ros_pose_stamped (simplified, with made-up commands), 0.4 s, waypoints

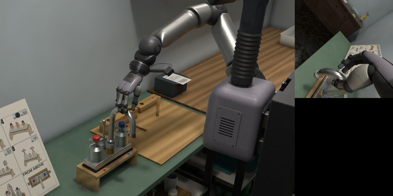R 353 91 273, -1 0 -100, 19 98 0, 24, tips 12 21 105, 20 58 105, 5 58 105, -8 34 55. Base. Camera -258 1155 928, 41 -79 -45, -87 -49 7
pose: {position: {x: 0.3526, y: 0.0913, z: 0.2728}, orientation: {x: -0.095, y: -0.995, z: -0.001, w: 0.006}}
gripper: {position: 0.0244}
thumb: {thumb_x: 0.0125, thumb_y: 0.0208, thumb_z: 0.1046}
index: {index_x: 0.0200, index_y: 0.0575, index_z: 0.1051}
middle: {middle_x: 0.0050, middle_y: 0.0580, middle_z: 0.1054}
ring: {ring_x: -0.0082, ring_y: 0.0341, ring_z: 0.0551}
base: {forward: 0.0000, left: 0.0000, turn_left: 0.000}

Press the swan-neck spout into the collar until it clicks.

pose: {position: {x: 0.3523, y: 0.0913, z: 0.2729}, orientation: {x: -0.095, y: -0.995, z: -0.001, w: 0.006}}
gripper: {position: 0.0128}
thumb: {thumb_x: 0.0125, thumb_y: 0.0279, thumb_z: 0.1046}
index: {index_x: 0.0200, index_y: 0.0522, index_z: 0.1051}
middle: {middle_x: 0.0050, middle_y: 0.0513, middle_z: 0.1054}
ring: {ring_x: -0.0082, ring_y: 0.0341, ring_z: 0.0552}
base: {forward: -0.0003, left: 0.0001, turn_left: 0.000}
